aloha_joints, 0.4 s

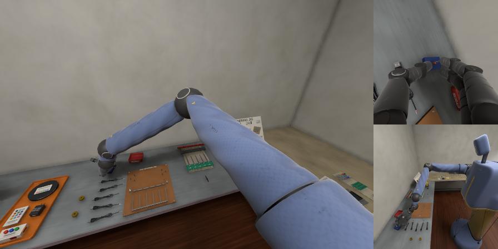R joints 100 -3 -123 84 -36 -31 -164, 931 286 875, 68 29 -67, 71 -46 53, 16, tips 0 -20 177, 15 19 178, -15 19 178. Torso joints 676. Base. Head -16 27. Camera 146 -27 1521, 86 -24 -46, -27 -96 0
[1.739, -0.044, -2.143, 1.474, -0.637, -0.539, -2.869, 0.11, 0.000, -0.020, 0.177, 0.015, 0.019, 0.178, -0.015, 0.019, 0.178, 0.676, 0.000, 0.000, 0.000, -0.277, 0.469]

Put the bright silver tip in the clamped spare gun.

[1.724, -0.058, -2.152, 1.430, -0.617, -0.522, -2.889, 0.11, 0.000, -0.020, 0.177, 0.015, 0.019, 0.178, -0.015, 0.019, 0.178, 0.676, 0.000, 0.000, 0.000, -0.277, 0.468]
